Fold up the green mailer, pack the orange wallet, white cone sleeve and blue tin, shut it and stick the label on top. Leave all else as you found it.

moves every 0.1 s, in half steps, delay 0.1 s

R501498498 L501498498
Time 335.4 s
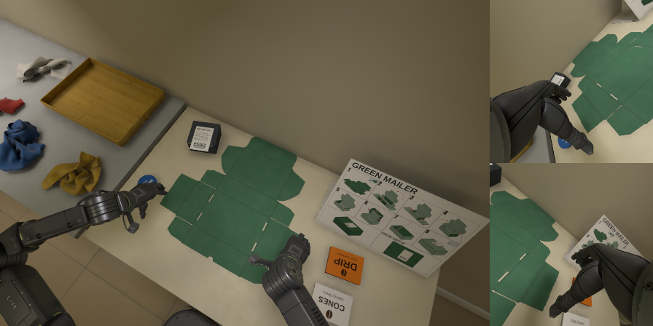C562 R531705283500600500557500582081t513490603i518589604m503590605r489590602l476588586e548654193 L428708321500600500444500417081t513510603i518411604m503410605r489410602l476412586e345680276

R499496497 L501496496
R499490497e499492502 L501488496e502488501
R499480496e500482500 L499478496e502478501
R501468496e502470501 L499466497e502466501
R501458496e501460503 L499458497e502456501
R501448498e499452502 L501448498e501448503
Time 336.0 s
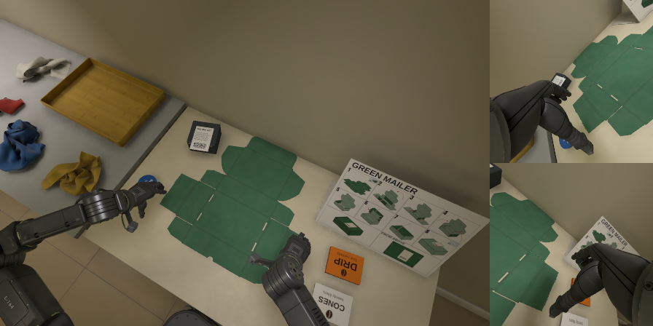C562 R531702283500600500557500582081t513490603i518589604m503590605r489590602l476588586e548651193 L428705321500600500444500417081t513510603i518411604m503410605r489410602l476412586e345677276

R501438498e497448501 L501438498e504444501
R501442498e498450499 L501440496e504446501
R501446496e500452500 L499446496e502450501
R501450496e499452502 L499450496e501450503
R501448496e501450503 L501448498e501450503
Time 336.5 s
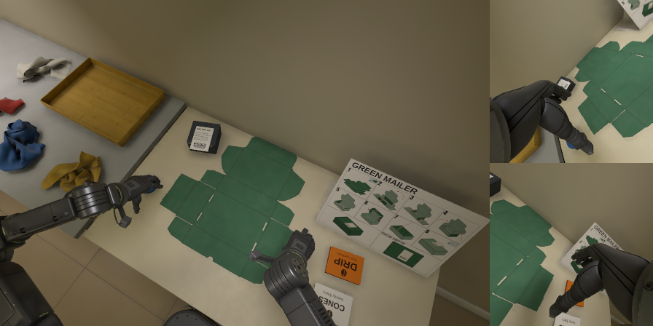C562 R531690283500600500556500583081t513490603i518589604m503590605r489590602l476588586e548640193 L428693321500600500444500417081t513510603i518411604m503410605r489410602l476412586e345666276

R499448497e499448502 L501446498e501446503
R499446497e499448502 L501446498e502444501
R499448496e499450502 L499448497e502446501
R501446496e500452500 L499446496e502448501
R501452496e501454503 L501450496e502450501
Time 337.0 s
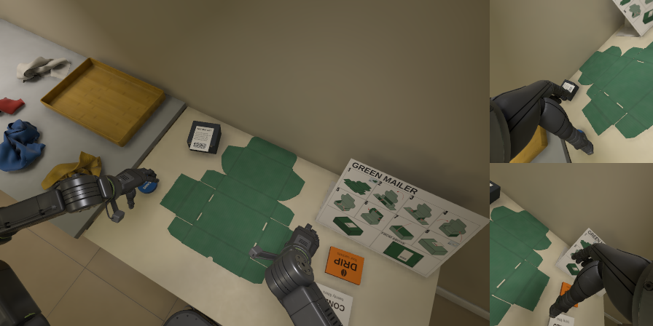C562 R531678283500600500557500583081t513490603i518589604m503590605r489590602l476588586e548629193 L428682321500600500444500417081t513510603i518411604m503410605r489410602l476412586e346655276

R501450498e501452503 L501450496e502448501
R501448498e501450503 L501448498e502446501
R501444498e499448502 L499444497e502444501
R499448496e499450502 L499446497e502446501
R499450496e499452502 L501450496e502448501
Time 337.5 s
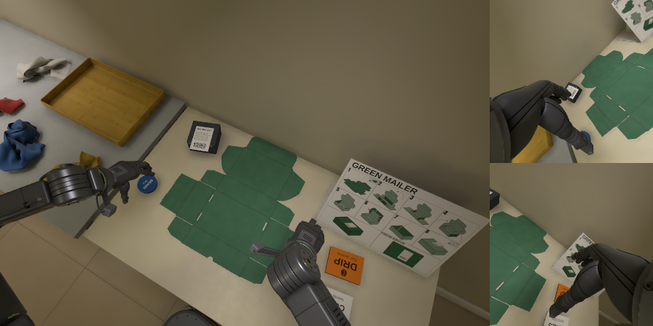C562 R531667283500600500556500583081t513490603i518589604m503590605r489590602l476588586e548618193 L428671322500600500444500417081t513510603i518411604m503410605r489410602l476412586e345644276

R501452496e499452502 L501450496e501450503
R501450496e499452502 L501450496e501450503
R501450496e499452502 L501450496e502450501
R499450496e499454502 L499450496e502450501
R499452496e501456503 L499452496e502452501
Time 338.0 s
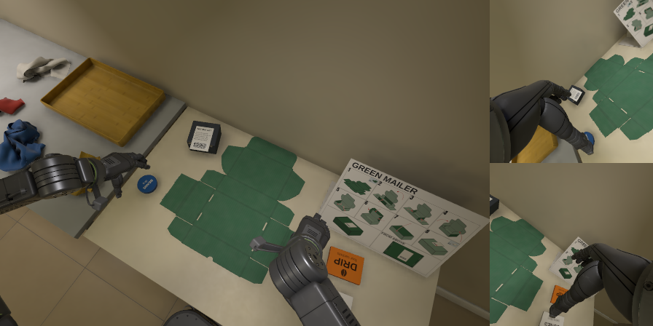C562 R531657283500600500557500582081t513490603i518589604m503590605r489590602l476588586e548607193 L428660321500600500444500417081t513510603i518411604m503410605r489410602l476412586e346633276

R501452498e501454503 L499450497e502450501
R501450498e501452503 L501450498e501448503
R501450498e499450502 L501448498e502446501
R501454496e499452502 L501454496e502450501
R499462496e501456503 L499462496e500454500
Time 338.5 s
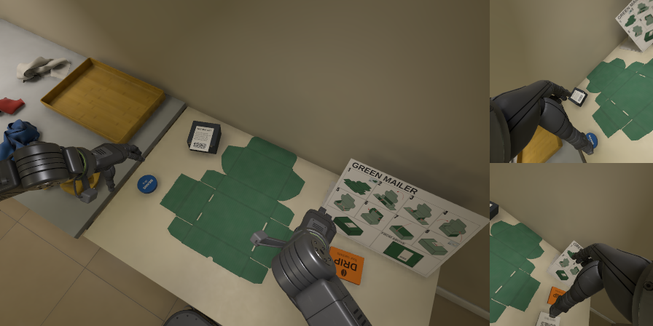C562 R531646283500600500557500583081t513490603i518589604m503590605r489590602l476588586e548596193 L428650322500600500444500417081t513510603i518411604m503410605r489410602l476412586e345622276

R499472496e501466503 L499472496e500464500
hold
L501492496
hold
hold
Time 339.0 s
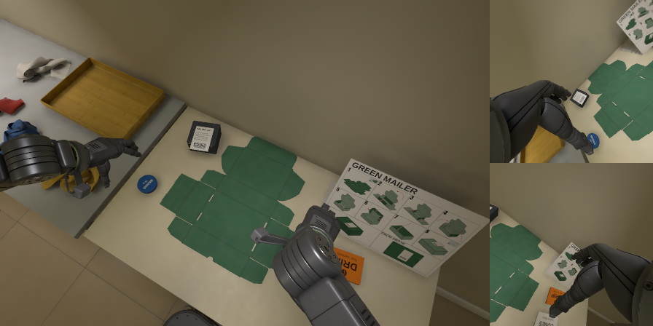C562 R531641283500600500557500582081t513490603i518589604m503590605r489590602l476588586e548590193 L428645321500600500444500417081t513510603i518411604m503410605r489410602l476412586e345616276

R501496496
hold
hold
B504501501
B512502503
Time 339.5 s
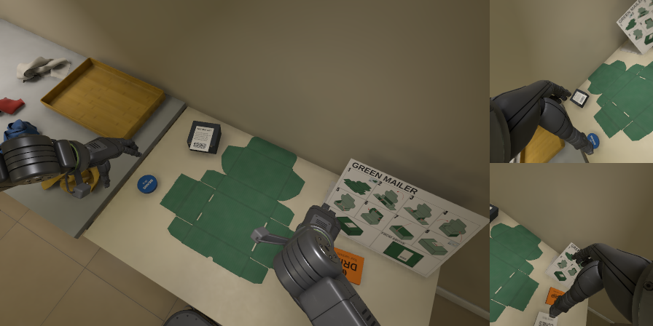C562 R531641283500600500556500583081t513490603i518589604m503590605r489590602l476588586e548590193 L428644321500600500444500417081t513510603i518411604m503410605r489410602l476412586e345616276

B522503505
B531504507
B539506509
B545507511
B549507512
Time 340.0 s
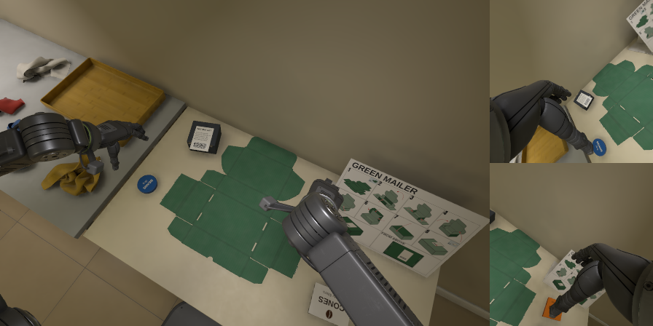C562 R535641299500600500554500584081t513490603i518589604m503590605r489590602l476588586e553590208 L431644335500600500446500416081t513510603i518411604m503410605r489410602l476412586e349615286

B551508512
B552508512
B550508512
B546507511
B541506509
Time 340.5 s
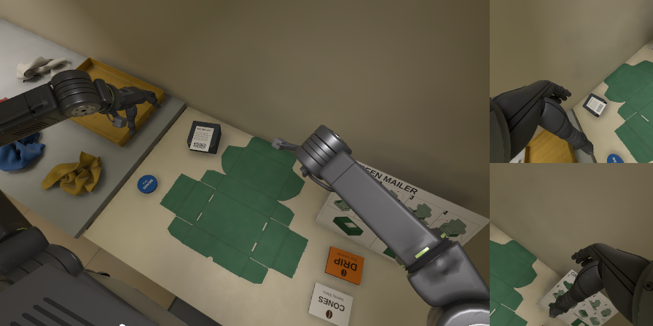C562 R541641329500600500551500586081t513490603i518589604m503590605r489590602l476588586e563590238 L436644360500600500450500414081t513510603i518411604m503410605r489410602l476412586e356616307

B534505508
B525503506
B516502504
hold
hold
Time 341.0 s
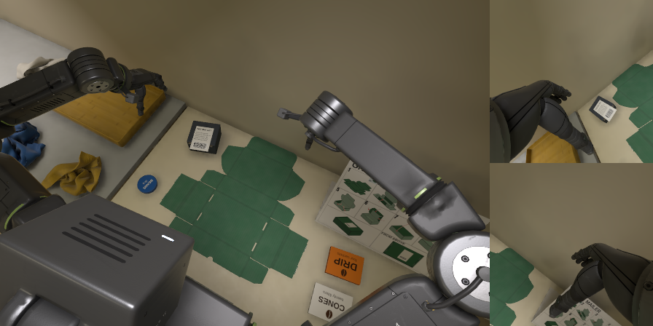C562 R544641345500600500549500587081t513490603i518589604m503590605r489590602l476588586e569589255 L438644373500600500452500412081t513510603i518411604m503410605r489410602l476412586e359616319

B500500500
R499502496499500502500
R492514499497500509500
R476532496494500523500
R452548485491500539500
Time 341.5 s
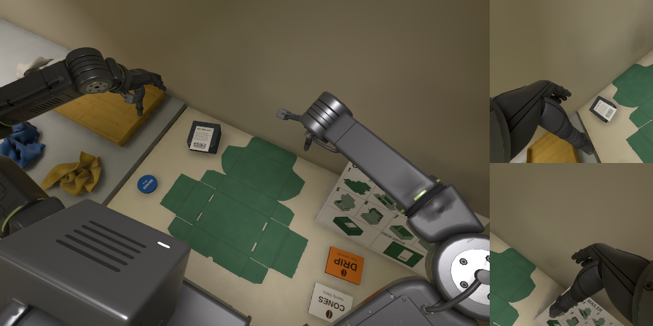C562 R543642344497600499548503587081t513490603i518589604m503590605r489590602l476588586e569590257 L438644373500600500452500412081t513510603i518411604m503410605r489410602l476412586e360616320

R426562474486502559500
R404568466482504576500e525558509
R387568460476510593500e527572507
R375556456470518610500e530586504
R372538455463526623500e532600499
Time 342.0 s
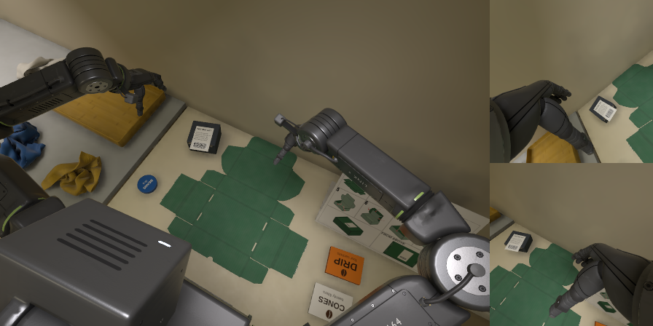C562 R522655338448585487541538583081t513490603i518589604m503590605r489590602l476588586e574600258 L438644373500600500452500412081t513510603i518411604m503410605r489410602l476412586e360616320

R379512460456538633500e534612488
R400488471446550642500e530624481
R433472487436562647500e529630466
R475472506425574647500e522632455
R521488524413582645500e516632442
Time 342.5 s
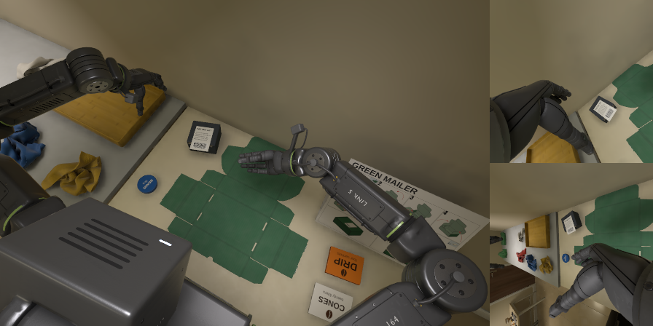C562 R498653332400495501496587550081t513490603i518589604m503590605r489590602l476588586e580623256 L438644373500600500452500412081t513510603i518411604m503410605r489410602l476412586e360616320

R565518533400588641500e507630431
R597564532389590635500e501622418
R613614516378588629500e496610409
R616662490370584622500e491594404
R601698455365578614500
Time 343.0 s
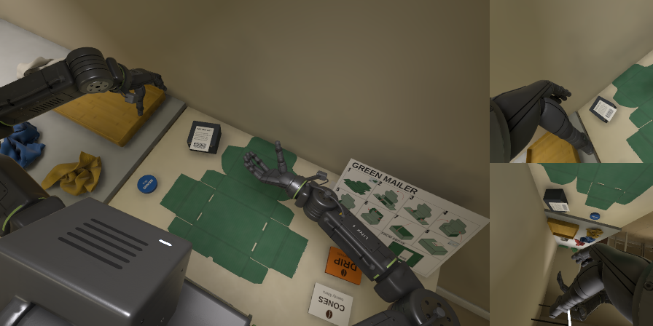C562 R516662341466453581426567507081t513490603i518589604m503590605r489590602l476588586e582649241 L438644373500600500452500412081t513510603i518411604m503410605r489410602l476412586e360616320

R576716416362570604500
R544716380362562598500e482550400
R512700350366552591500e481536404
R485672332375542583500e481526411
R462638324386534577500e484512420
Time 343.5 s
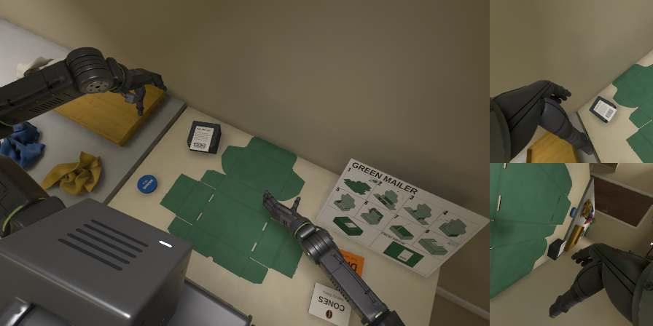C562 R530710320515548587401505515081t513490603i518589604m503590605r489590602l476588586e579663219 L438644373500600500452500412081t513510603i518411604m503410605r489410602l476412586e360616320

R450602328395526569500e486504431
R445570343409520561500e488500443
R446542363422514553500e489498452
R451524385435512545500e492496461
R461510412451508536500e493496472
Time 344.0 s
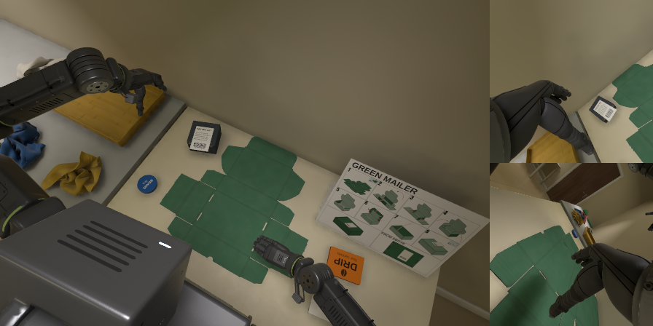C562 R519730284490594532411478539081t513490603i518589604m503590605r489590602l476588586e576664204 L438644373500600500452500412081t513510603i518411604m503410605r489410602l476412586e360616320

R472504439466504524500e496496482
R484500467481502512500
R493498485492500506500
hold
hold
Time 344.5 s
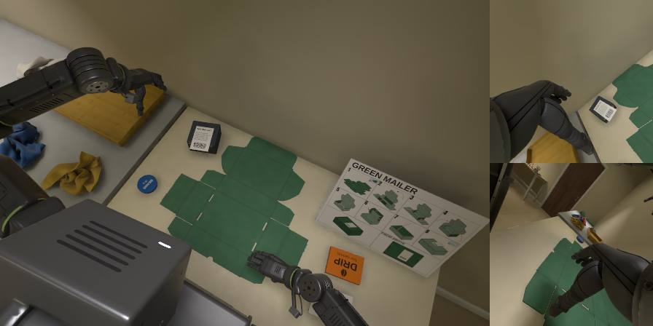C562 R514731273477597513416474547081t513490603i518589604m503590605r489590602l476588586e575664200 L438644373500600500452500412081t513510603i518411604m503410605r489410602l476412586e360615320

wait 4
R499500497
hold
hold
hold
Li499500500m500510501r500506501l500501500
Li497500500m500537490r500528499l501515506
Li496500500m501549469r501552479l504541500
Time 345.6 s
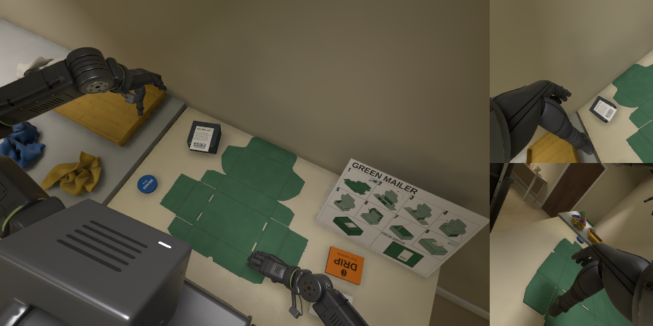C562 R514731273477597513415474547081t513490603i518589604m503590605r489590602l476588586e575664199 L438644373500600500452500412081t513510603i517411604m503417606r489414603l477414586e360615320

Li496500500m502536462r502547457l506552479
Lm501516471r500526460l504536462
Lm501504488r501505475l501513466
Lm500502494l500500484
Lr500499497l500500495
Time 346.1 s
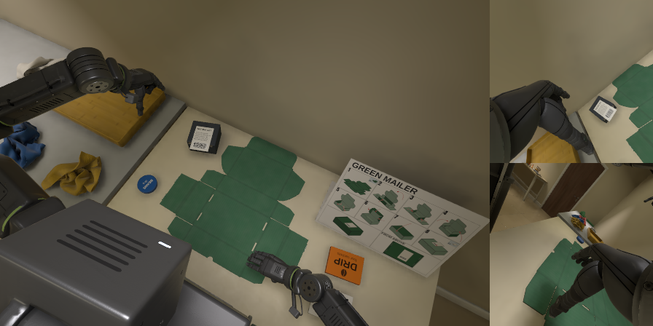C562 R514731273477597513415474547081t513490603i518589604m503590605r489590602l476588586e575664199 L438644373500600500452500412060t513510603i513412604m505463566r491467558l481467554e360615320

Lr500499498l501500498
Ri499500500m500490501r500494501l500499500 Lm500500499
Ri497500500m500463490r500472499l501485506
Ri496500500m501451469r501448478l504459500 Ll500500499
Ri496500500m502464462r502454460l506448479
Rm501484471r501475457l504464462
